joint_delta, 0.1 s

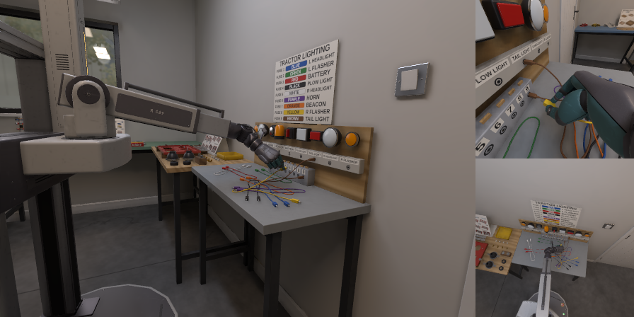R joints -19 78 125 -52 -58 132, 765 114 860, 61 12 -78, 20 -98 0, 0, tips 18 39 122, 16 60 122, 7 33 70, -8 29 64, -17 31 57. Torso joints 634. Base. Camera 334 -853 1074, 23 96 -17, 97 -23 2

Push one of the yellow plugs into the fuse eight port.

R505487524492518510500t501523489i504476491m500500500r500500499l500500501 B500500500
